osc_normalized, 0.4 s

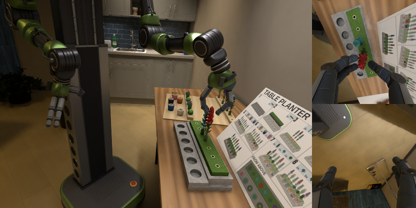R 138 -267 119, 7 -35 -93, 89 -40 22, 126, tips 0 -75 146, 12 74 147, -12 74 147. L 596 112 195, -5 -1 -100, 94 35 -5, 23, tips 0 18 145, 12 -22 146, -12 -22 147. Base. Camera 796 -467 453, -58 71 -40, 75 65 6

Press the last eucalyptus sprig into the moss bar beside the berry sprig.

[-0.001, -0.002, 0.000, 0.000, 0.000, 0.000, -1.00, 0.000, 0.000, 0.000, 0.000, 0.000, 0.000, 0.000, 0.000, 0.000, -0.035, 0.376, 0.151, 0.009, -0.019, 0.222, 0.16, 0.000, 0.097, 0.006, 0.000, -0.064, 0.000, 0.000, -0.074, 0.000, 0.000, 0.000, 0.000]
